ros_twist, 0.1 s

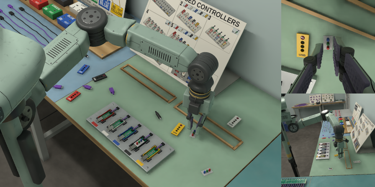R 543 -442 42, 0 0 -100, -5 -100 0, 18. Base. Camera -309 -611 1006, 66 28 -69, 39 -92 0

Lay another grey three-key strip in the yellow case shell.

twist: {linear: {x: 0.000, y: 0.000, z: -0.030}, angular: {x: 0.00, y: 0.00, z: 0.00}}
gripper: {position: 0.018}
cmd_vel: {linear: {x: 0.000, y: 0.000}, angular: {z: 0.00}}
